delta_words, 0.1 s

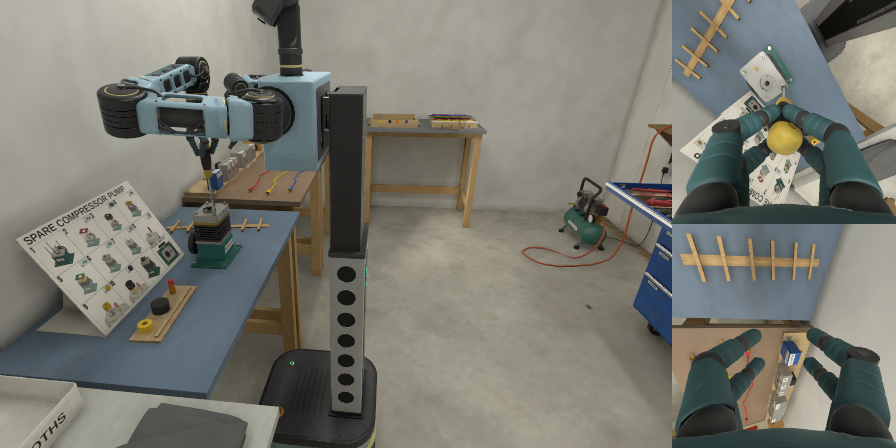R -429 342 1501, -35 93 14, -94 -34 -8, 46, tips 18 -31 131, 19 31 131, -19 31 131, -19 -31 131. L -383 287 1139, 1 100 0, 73 0 -69, 0, tips 19 6 129, 19 -11 131, -19 -10 130, -19 14 131. Base. Camera 667, 0 42 91, 100 0 0

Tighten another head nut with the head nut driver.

R right 0t500500500i500500500m500501500r500499500 L right 0 cw 34 close 1t500495498i500512494m500509495r500486494 B500500500
